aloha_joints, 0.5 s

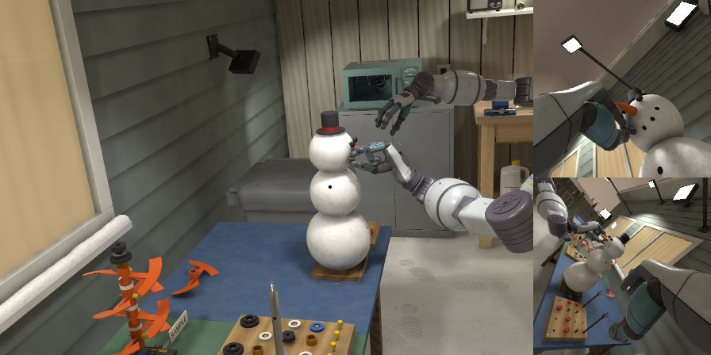R joints 51 67 -30 100 116 -45 -63, 718 -344 356, 46 32 -83, 33 80 49, 78, tips 21 9 153, 30 107 154, 6 107 154. L joints 67 43 -80 108 -70 -85 104, 765 161 389, 97 22 3, 3 0 -100, 1, tips 21 -42 153, 24 -71 155, 9 -55 79. Torso joints 534. Base. Camera 484 1828 914, 31 -90 -32, -95 -30 -10
[1.175, 0.752, -1.403, 1.888, -1.228, -1.486, 1.811, 0.01, 0.021, -0.042, 0.153, 0.024, -0.071, 0.155, 0.009, -0.055, 0.079, 0.883, 1.165, -0.523, 1.747, 2.032, -0.783, -1.099, 0.66, 0.021, 0.009, 0.153, 0.030, 0.107, 0.154, 0.006, 0.107, 0.154, 0.534, 0.000, 0.000, 0.000]

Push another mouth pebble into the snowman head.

[1.174, 0.751, -1.403, 1.885, -1.227, -1.484, 1.814, 0.03, 0.021, -0.040, 0.153, 0.024, -0.073, 0.155, 0.009, -0.056, 0.079, 0.882, 1.164, -0.523, 1.746, 2.032, -0.783, -1.100, 0.66, 0.021, 0.008, 0.153, 0.030, 0.107, 0.154, 0.006, 0.106, 0.154, 0.535, 0.000, 0.000, 0.000]
